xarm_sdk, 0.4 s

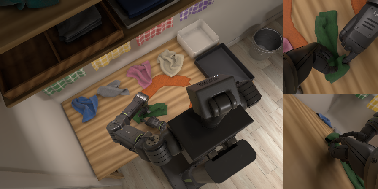R 328 144 797, 34 16 -93, 83 41 37, 0, tips 27 65 79, 24 93 101, 4 34 53, -8 32 49, -18 31 46. L 396 155 841, -16 64 -75, -18 73 66, 33, tips 13 -17 105, 18 -62 105, 3 -62 105, -10 -62 102, -23 -64 92. Base. Camera -42 253 2288, 36 -11 -93, -51 -85 -10
right.set_servo_cartesian([327.7, 143.7, 797.2, 158.1, 0.2, 116.1])
right.set_gripper_position(0)
right.move_thumb(27.3, 65.2, 79.4)
right.move_index(24.4, 92.6, 101.5)
right.move_middle(4.3, 33.8, 53.4)
right.move_ring(-8.4, 31.9, 49.3)
right.move_little(-18.3, 31.3, 45.6)
left.set_servo_cartesian([396.2, 155.3, 841.5, 138.9, 0.1, -166.1])
left.set_gripper_position(344)
left.move_thumb(12.6, -16.8, 104.6)
left.move_index(17.7, -62.0, 105.4)
left.move_middle(2.9, -62.2, 105.2)
left.move_ring(-10.3, -62.3, 102.0)
left.move_little(-23.1, -63.9, 92.0)
base.move(0.0, 0.0, 0.0)

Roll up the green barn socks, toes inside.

right.set_servo_cartesian([327.7, 143.6, 797.2, 158.1, 0.2, 116.1])
right.move_thumb(27.2, 65.1, 79.3)
right.move_index(24.2, 91.9, 101.4)
right.move_middle(4.3, 33.8, 53.3)
right.move_ring(-8.6, 31.4, 49.5)
right.move_little(-18.0, 31.1, 45.4)
left.set_servo_cartesian([398.0, 160.1, 864.7, 155.5, -0.1, -166.1])
left.set_gripper_position(363)
left.move_thumb(12.7, -15.8, 104.6)
left.move_index(17.7, -62.7, 105.4)
left.move_middle(3.0, -63.0, 105.2)
left.move_ring(-10.3, -63.0, 102.0)
left.move_little(-23.1, -64.6, 91.9)
base.move(0.0, -0.2, 0.0)
